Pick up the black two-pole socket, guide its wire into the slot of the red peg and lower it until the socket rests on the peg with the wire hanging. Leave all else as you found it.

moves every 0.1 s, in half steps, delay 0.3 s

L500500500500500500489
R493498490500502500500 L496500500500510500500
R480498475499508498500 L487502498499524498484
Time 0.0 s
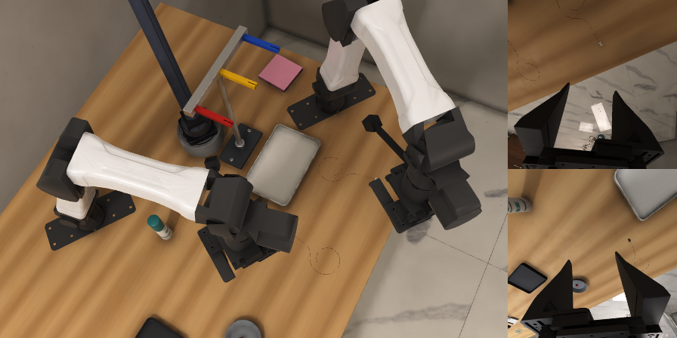C566 R468724315499600501590501544075 L543723332499600500590501543075

R463496461499514498500 L479504495497544499500
R446496449499520498500 L468506492497564499489
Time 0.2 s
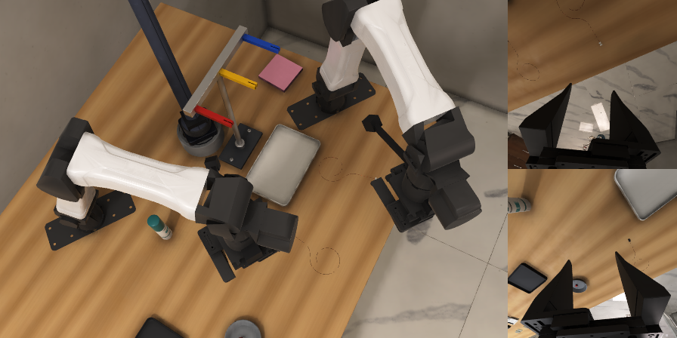C566 R468724314499600501590501544075 L543723332499600500590501543064

R441494448499522498500 L459506490500580500500
R440496450499522498500 L451506485500596500488
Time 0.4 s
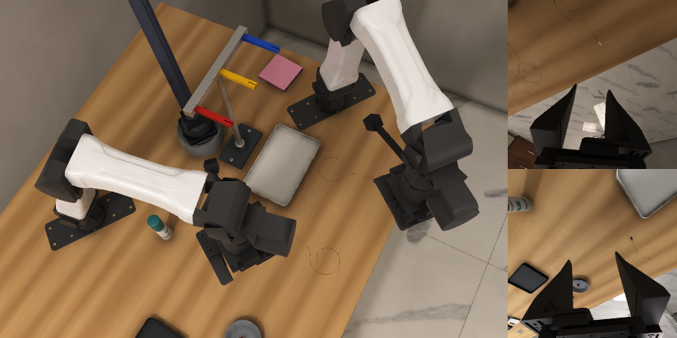C566 R466724312498600501591501541075 L542723332499600500593501536052

R450496461499518498500 L446508483497606499500
R460498471499514498500 L442512481497610499489
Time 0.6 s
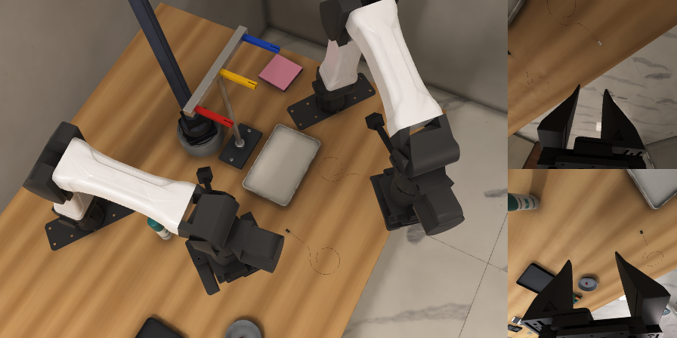C566 R461724308498600501593501536075 L540724331499600500599501517041

R473498483 L440512480497612499500
R484498491499504498500 L438510476498612501500
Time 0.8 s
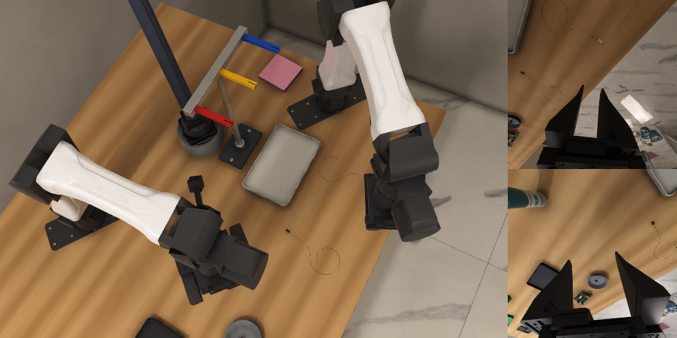C566 R457724304498600501596501529075 L535724330499600501599501489029

L434510478498612501500
L430512478497610499500
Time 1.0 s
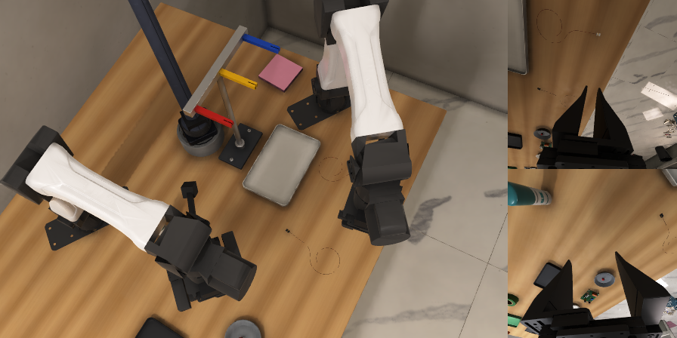C566 R454724302498600501597501525075 L531725328499600501591501458018

L422516480497610499500
R499498498 L419518484497610499500
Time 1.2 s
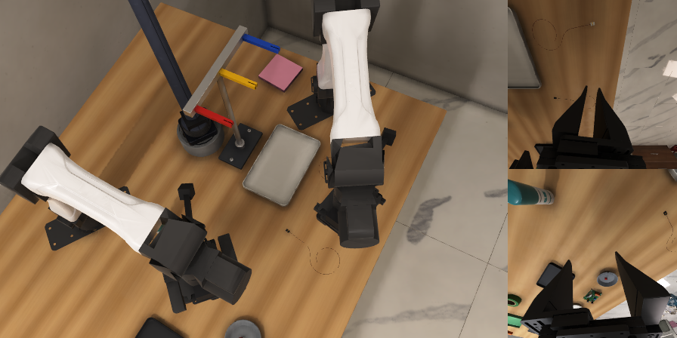C566 R452724301498600501597501524075 L525727326499600501572502430018

L414520487498612501500
L409522492500612500500
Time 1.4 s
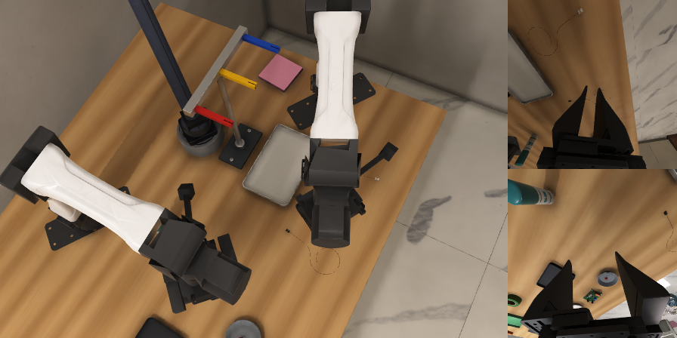C566 R452724301498600501597502524075 L519728324499600501545501411018

L412528497500604500500
L417538501502594499500
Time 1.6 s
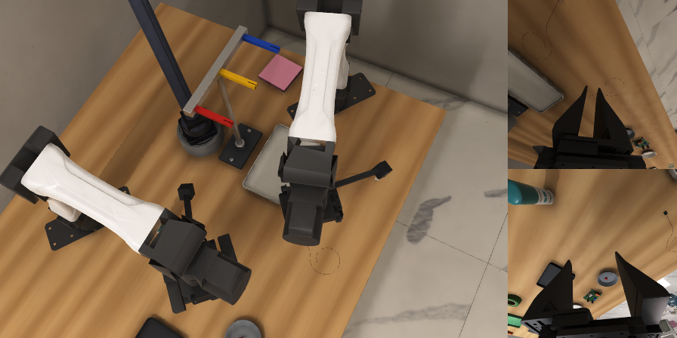C566 R452724301498600501597501524075 L512730322499600501514501401018

L431548507504578498500
L447550508504558498500
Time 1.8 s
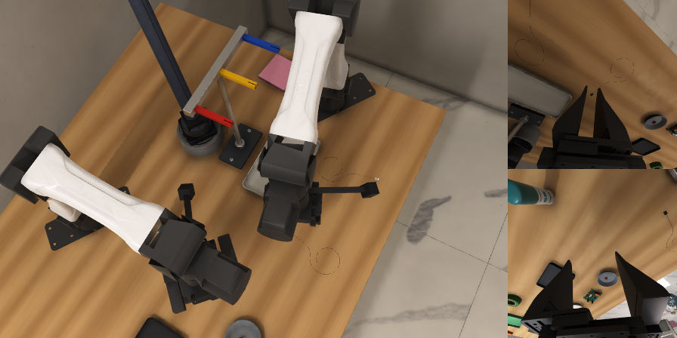C566 R452724301498600501597501524075 L504732322499600501482501402018

L466544509504538498500
L483534507
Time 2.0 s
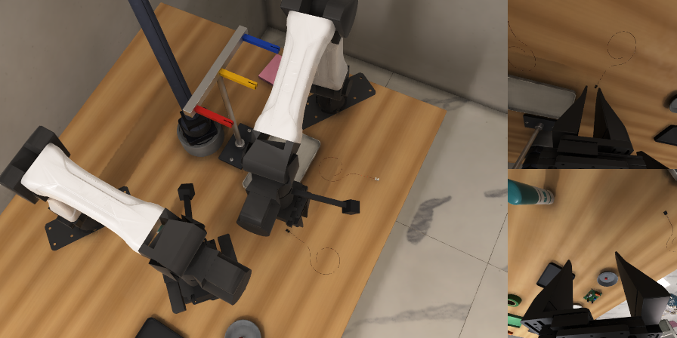C566 R452724301498600501597501524075 L497734322499600502456501410018

L493524504501510497500
hold
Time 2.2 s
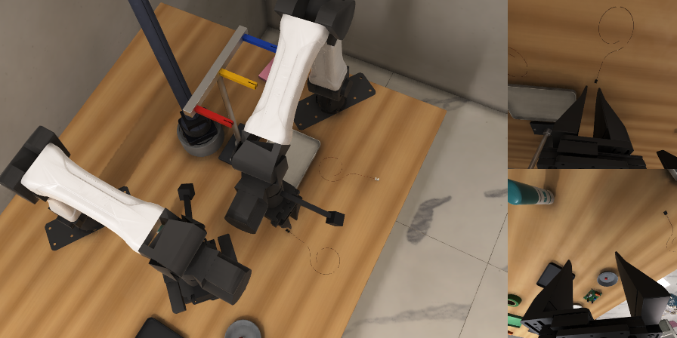C566 R452724301498600501597501524075 L493738322499600502442501418018

hold
hold
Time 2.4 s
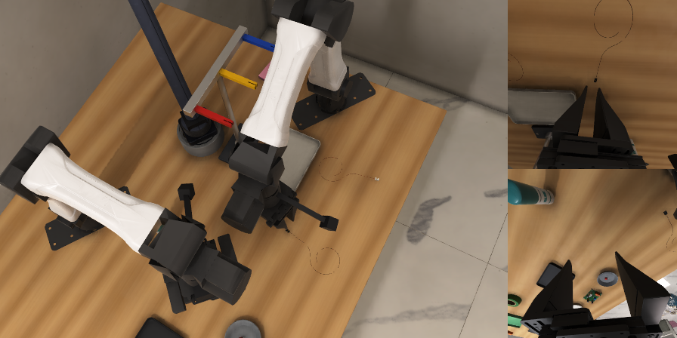C566 R452724301498600501597501524075 L492740322500600502439502421018

L496520502502500499500
L494532501504496498500
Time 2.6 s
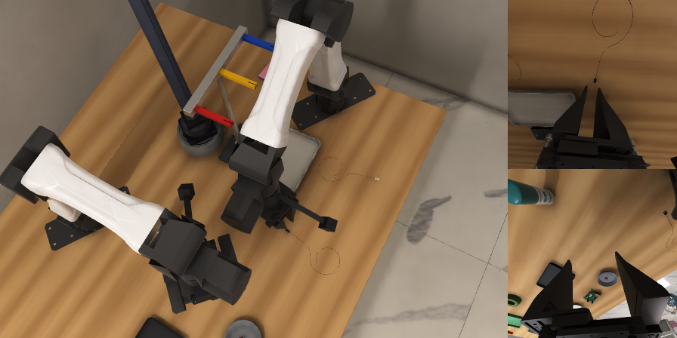C566 R452724301498600501597501524075 L491741322500600502438501421018

L494542501
L495544503
L496540505
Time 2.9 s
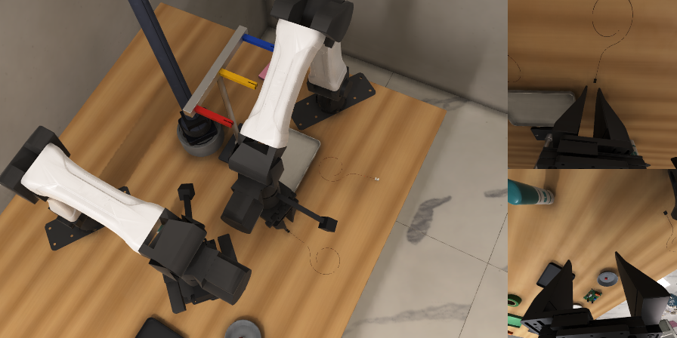C566 R452724301498600501597501524075 L491741322500600502438501421018

L498534505
L498526505
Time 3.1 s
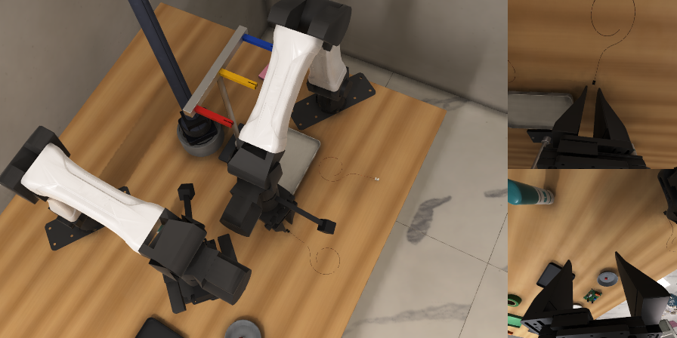C566 R452724301498600501597501524075 L490744322500600503439502421018

L499520507
L499520507
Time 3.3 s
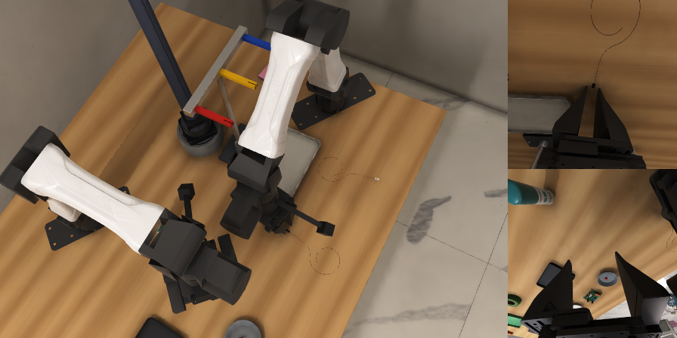C566 R452724301498600501597501524075 L490747322500600503439502420018

hold
hold
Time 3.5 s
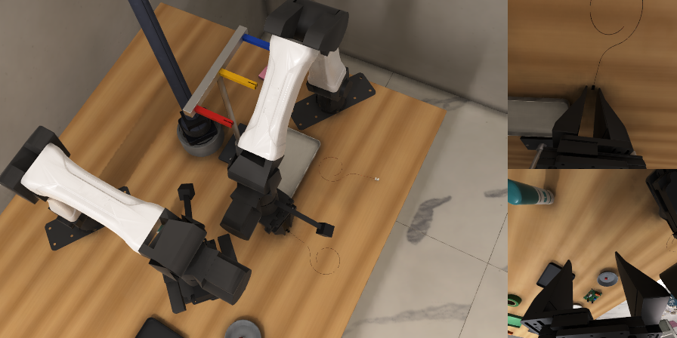C566 R452724301498600501597501524075 L490748322500600503440502420018

L499520507503500501482
hold
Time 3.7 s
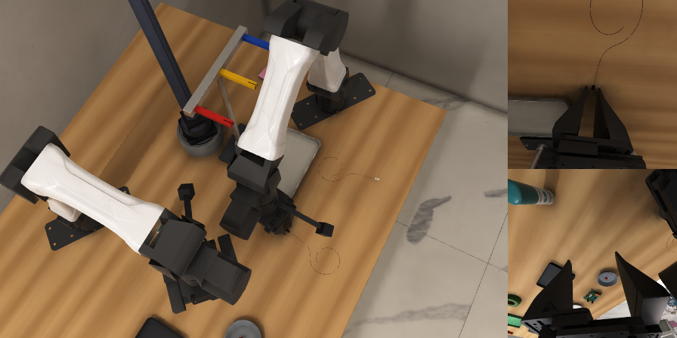C566 R452724301498600501597501524075 L490748322500600502440502420018

hold
hold
hold
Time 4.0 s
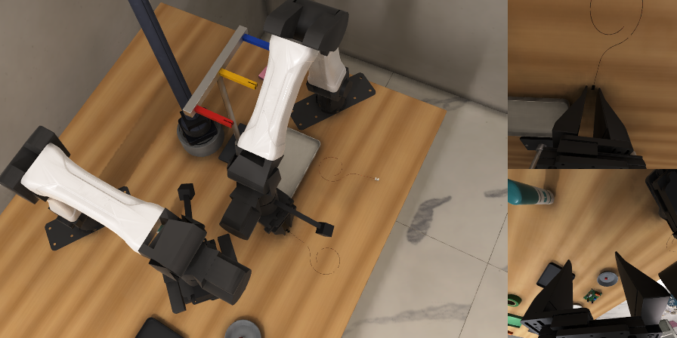C566 R452724301498600501597501524075 L490748321500600501440501420009

hold
L503490501501496502500
L502460490498492505500
L499426485494482514500
L493394474486470525500
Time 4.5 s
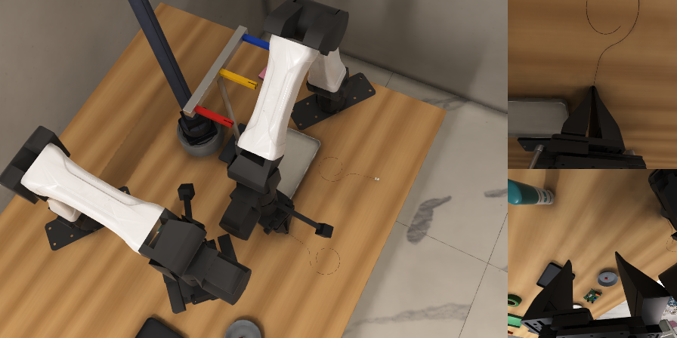C566 R452724301498600501597501524075 L490748321499600501440500420004

L490380464479454541500
L487384464477444551500
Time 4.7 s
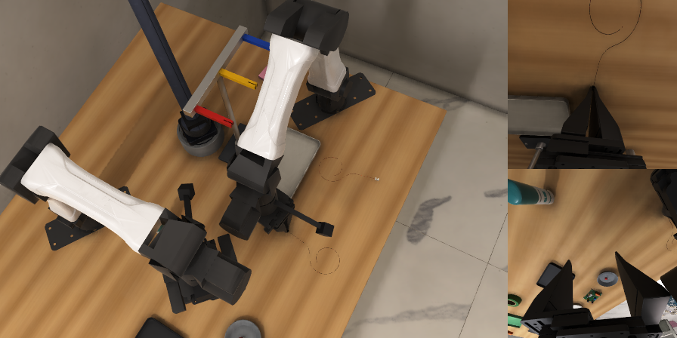C566 R452724301498600501597501524075 L490746321499600503441502419004

L492404472482438555500
L494420480488438558500
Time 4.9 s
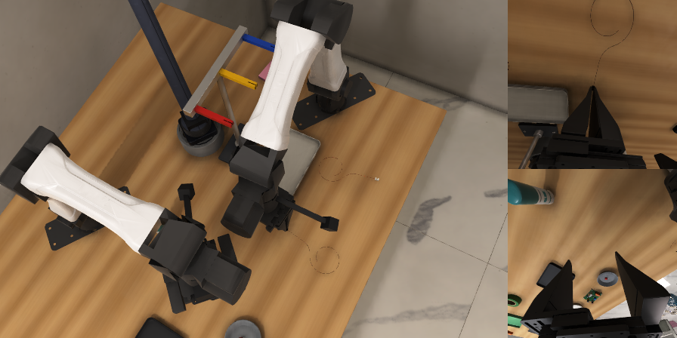C566 R452724301498600501597501524075 L490738319491600498449494414004

L496420480487440561500
L496416480485444565500
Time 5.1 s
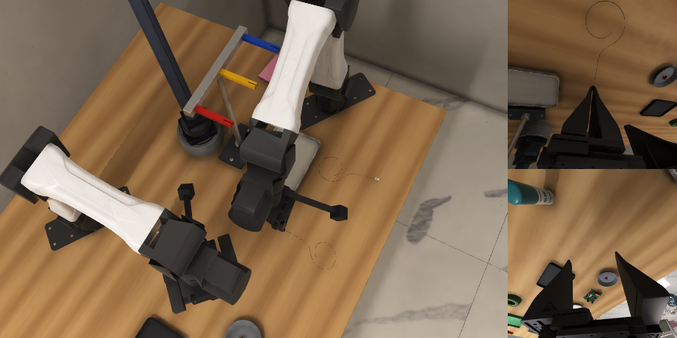C566 R452724301498600501597501524075 L489729316478597489466482408004

L496410484486448568500
L496406488487452570500
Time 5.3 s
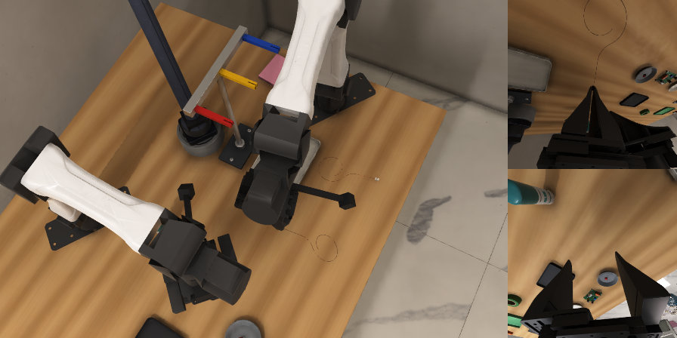C566 R452724301498600501597501524075 L488723315464592481488476404004

L497398495489456574500
L500390504488462576500
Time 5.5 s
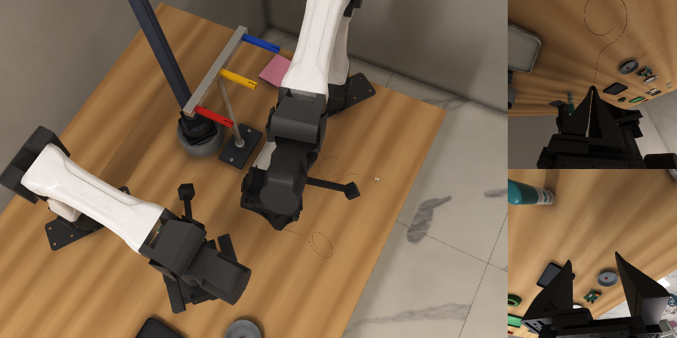C566 R452724301498600501597501524075 L488715313452582470509471405004

L503378519489470581500
L505370536487478582500
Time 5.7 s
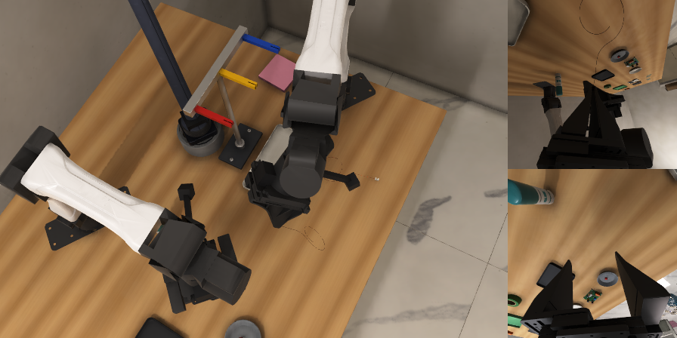C566 R452724301498600501597501524075 L488707311441570460529471409004

L502368563488490579500
L494376587490500571500
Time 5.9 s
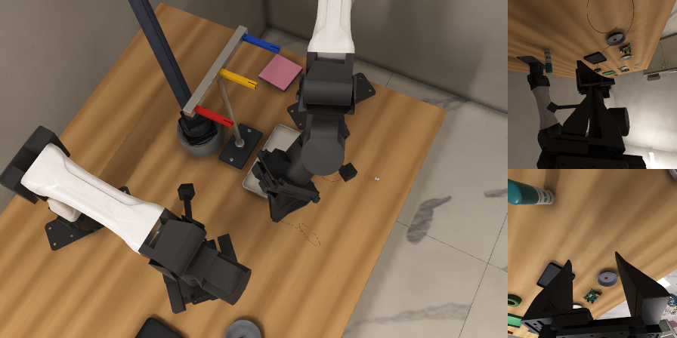C566 R452724301498600501597501524075 L488698312432554450545477414004

L485398603492510558500
L475426606496514543500
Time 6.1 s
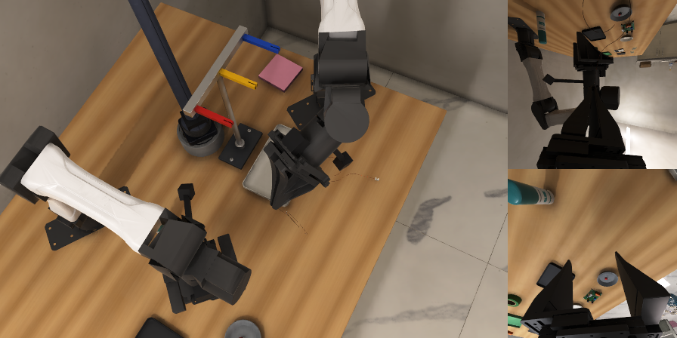C566 R452724301498600501597501524075 L488687314425534444555486418004

L468456594499514528500
L464476573500510518500
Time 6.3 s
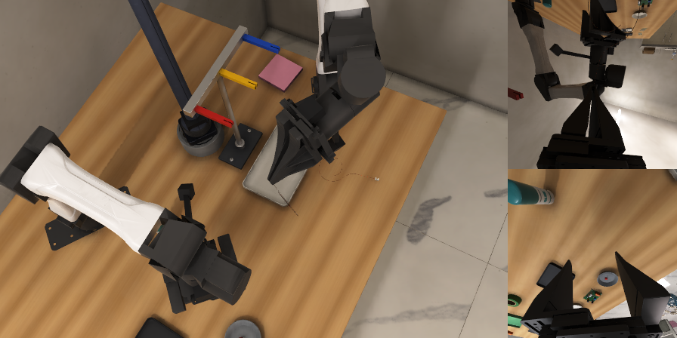C566 R452724301498600501597501524075 L488676322419516443557495418004

L470494550503506510500
L474504536506504506500
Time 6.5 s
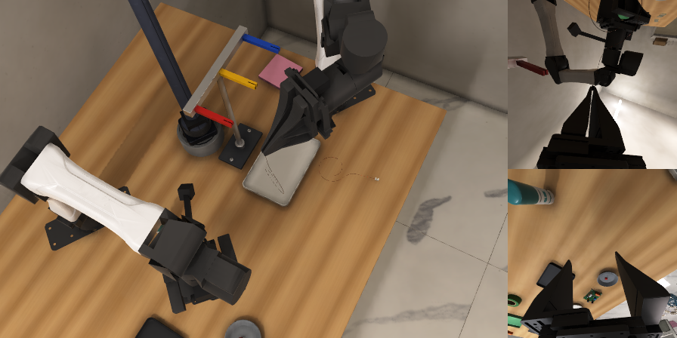C566 R452724301498600501597501524075 L485669331416505446554500416004

L483506520505502502500
hold
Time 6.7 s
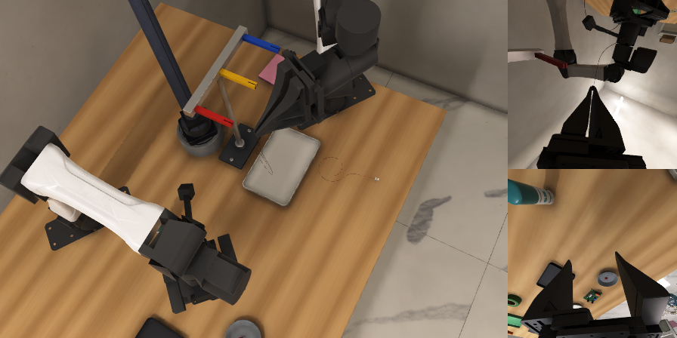C566 R452724301498600501597501524075 L483667336414501448552503414004

L496508505
hold
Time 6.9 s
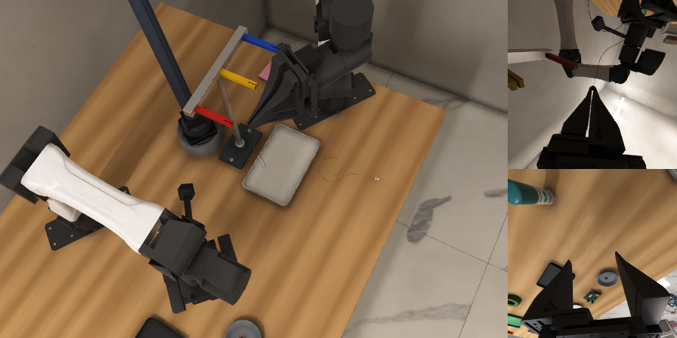C566 R452724301498600501597501524075 L481667339414500449551504414004

L499504503
hold
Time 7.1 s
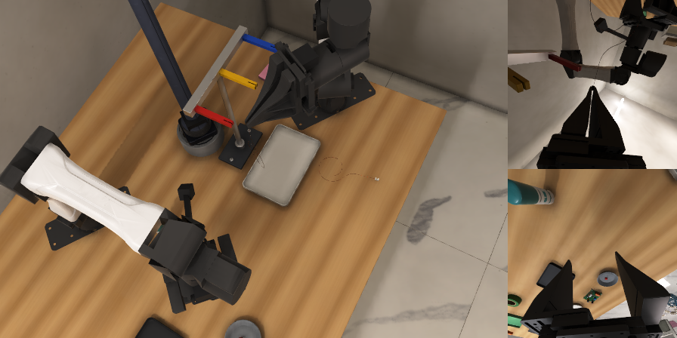C566 R452724301498600501597501524075 L480667340414501450550505414004

hold
L491504505502502499500
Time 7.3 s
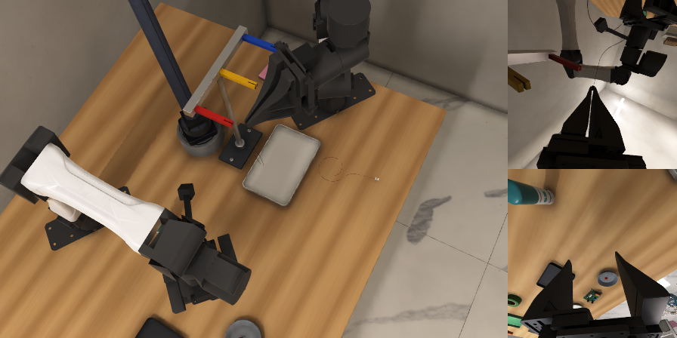C566 R452724301498600501597501524075 L480667340414501450550505414004

L482504509502504499500
L477502512500508500500
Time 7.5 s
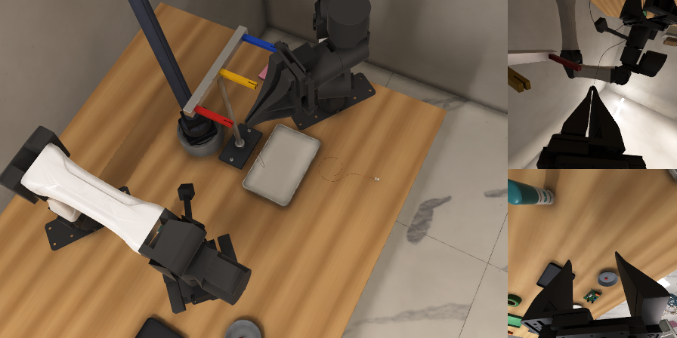C566 R452724301498600501597501524075 L480667340414501450550505414004

L479502511500508500500
L481502508500506500500
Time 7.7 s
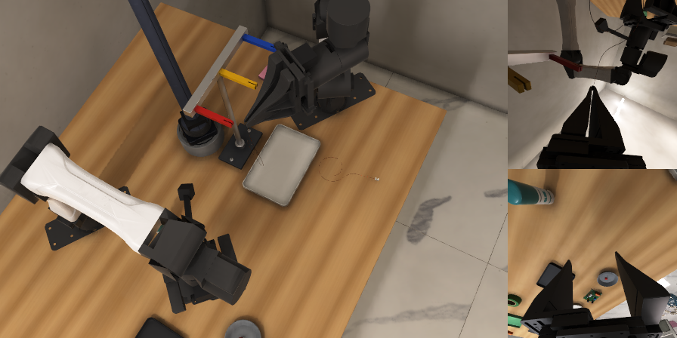C566 R452724301498600501597501524075 L479668340413501450550505413004

L483502507500504500500
L487502505500504500500
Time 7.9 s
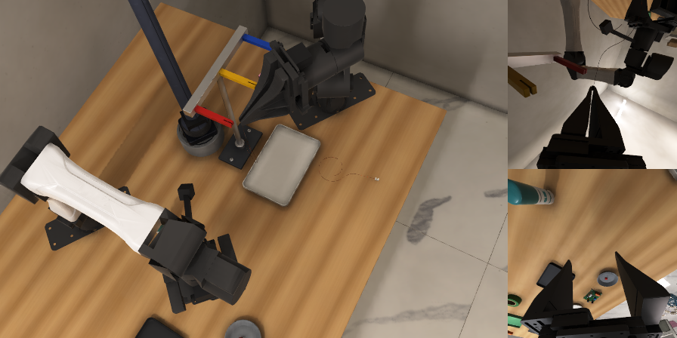C566 R452724301498600501597501524075 L477668341412501453547505412004

L490502503
hold
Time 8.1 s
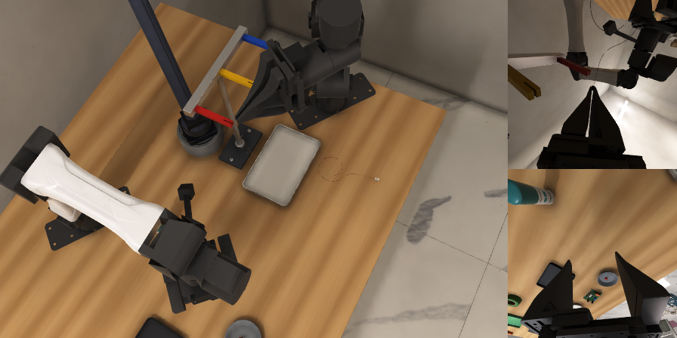C566 R452724301498600501597501524075 L476668342411501454546505411004

hold
hold
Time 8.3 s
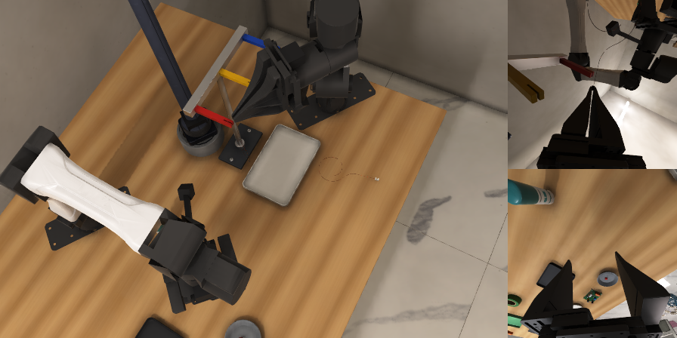C566 R452724301498600501597502524075 L475668343410501456544505411004

hold
hold
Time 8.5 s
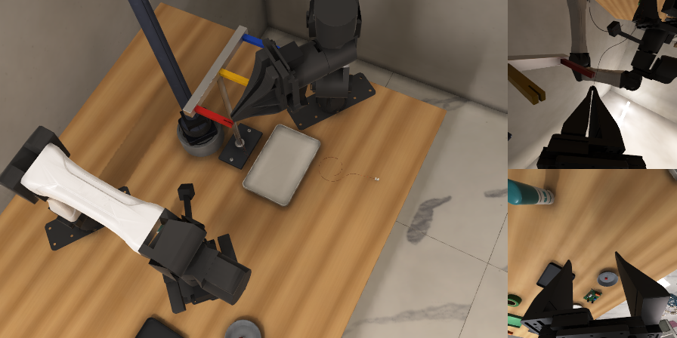C566 R452724301498600501597502524075 L474668343410501456544505410004

hold
hold
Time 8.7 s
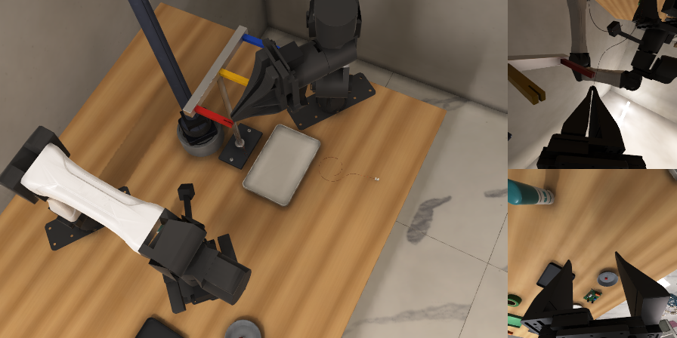C566 R452724301498600501597502524075 L474668343410501456544505410004

L497500499496502497500
L496500500491502496500
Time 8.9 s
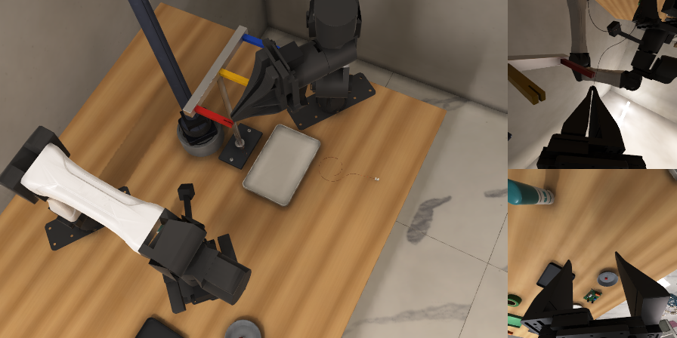C566 R452724301498600501597502524075 L474668343410501456544505410004

hold
hold
hold
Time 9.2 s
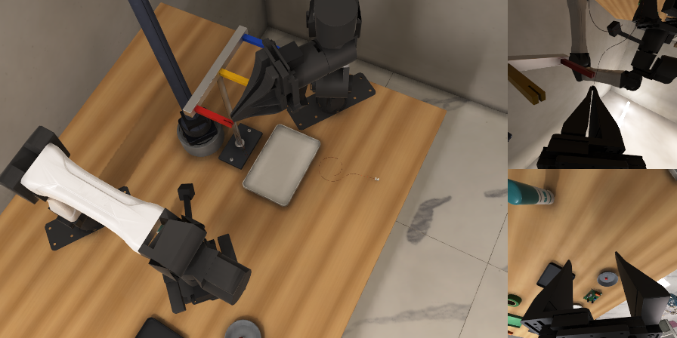C566 R452724301498600501597502524075 L474668343410501456544505410004

L495500503499502498500
L489500506
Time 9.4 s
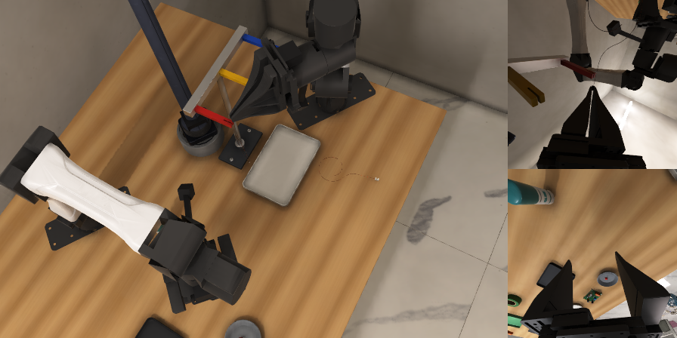C566 R452724301498600501597502524075 L474668343410501457543502410004

L486500508500504500500
L486498508
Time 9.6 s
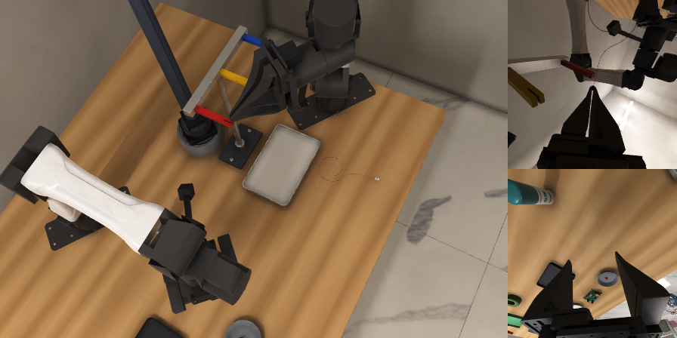C566 R452724301498600501597502524075 L474668343410501457543502410004

L489498506500504500500
L491498505
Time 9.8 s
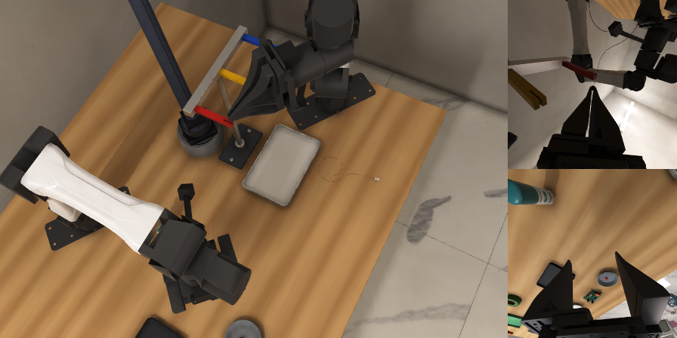C566 R452724301498600501597502524075 L473668344409501458542501409004

hold
hold
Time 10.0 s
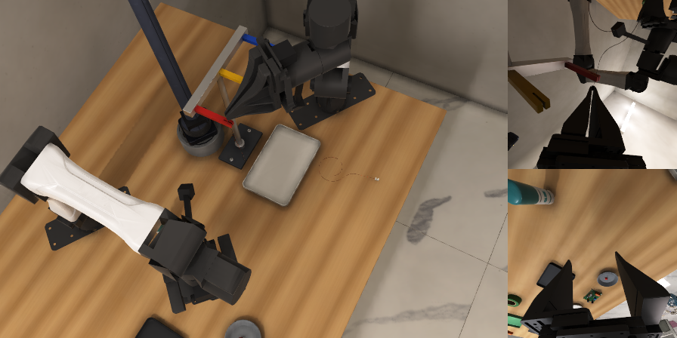C566 R452724301498600501597502524075 L472668344409501459541502409004

hold
L499500498
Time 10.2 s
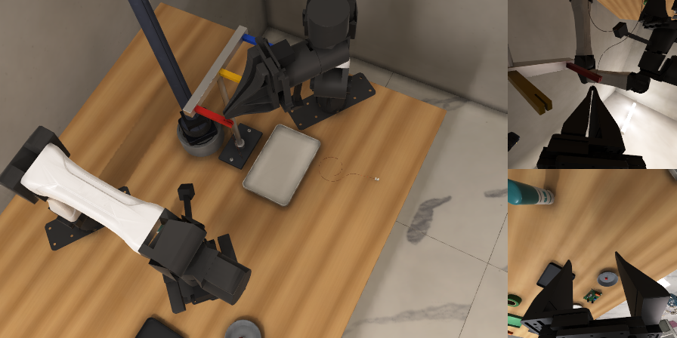C566 R452724301498600501597502524075 L471668345408501460540502408004

L497506499501500497500
L498516501501500493500
L498520501501498493500
L499518498501498493500
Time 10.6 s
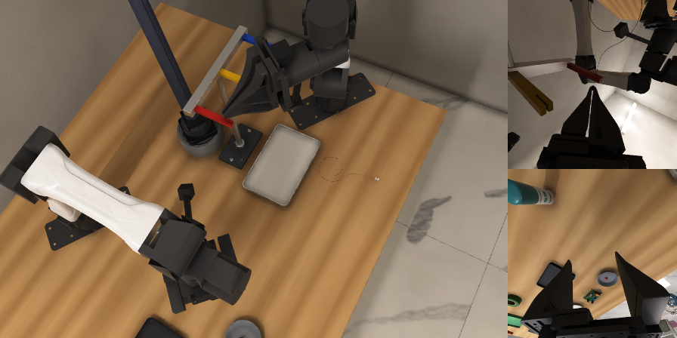C566 R452724301498600501597502524075 L471668345408501460540502408004

L499512498
L500512500502500495500
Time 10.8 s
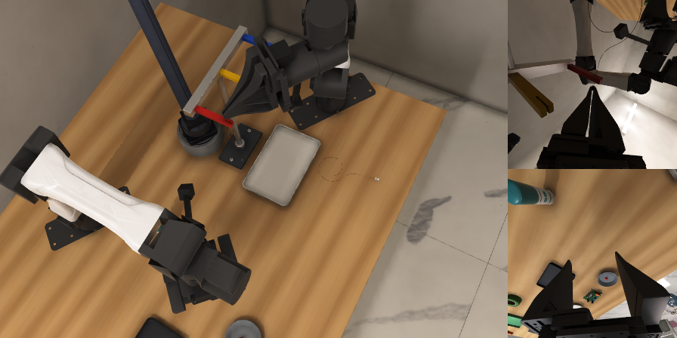C566 R452724301498600501597502524075 L471669345408503460540501408004

hold
hold
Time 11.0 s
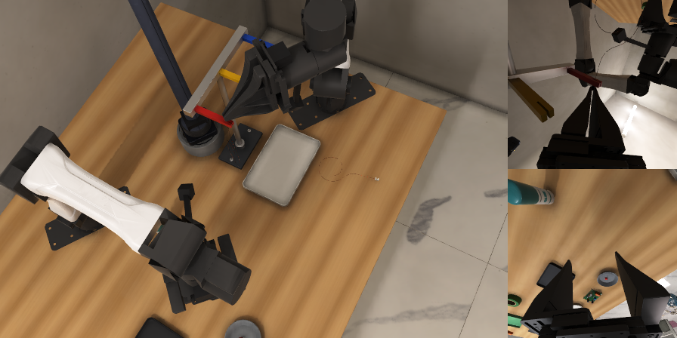C566 R452724301498600501597502524075 L471670345409504460540500409004

hold
hold
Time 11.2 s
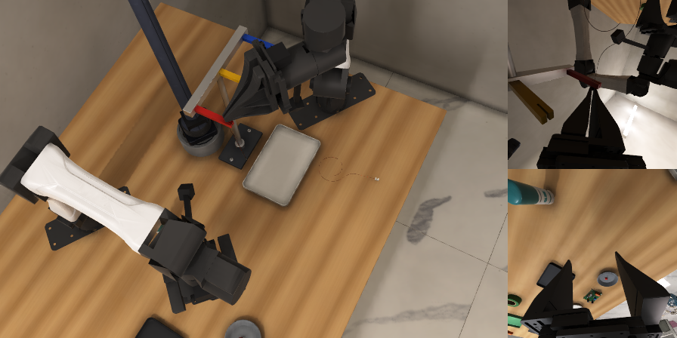C566 R452724301498600501597502524075 L471671345409505460540499409004

hold
hold
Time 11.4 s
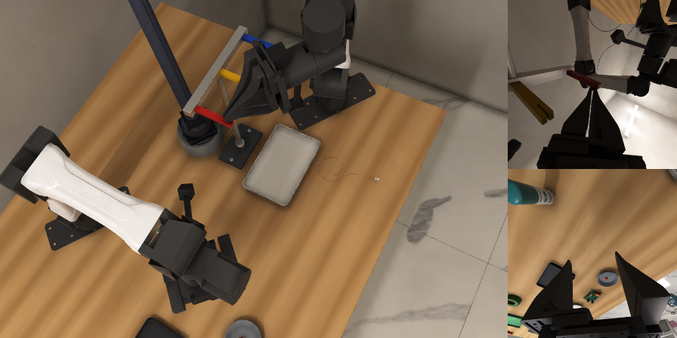C566 R452724301498600501597502524075 L471671345409505460540499408004

hold
hold
